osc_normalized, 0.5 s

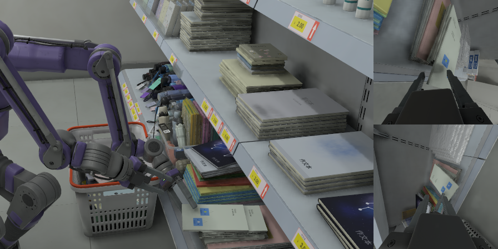R 515 266 277, 43 71 -56, -29 -48 -83, 34. L 512 428 93, 78 -22 -59, 56 -16 81, 57. Camera 1156 -722 1040, -45 78 -43, 86 51 3

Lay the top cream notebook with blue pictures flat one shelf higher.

[0.000, 0.000, 0.000, 0.000, 0.000, 0.000, 0.14, -0.010, 0.001, 0.011, 0.032, -0.024, -0.016, 1.00]
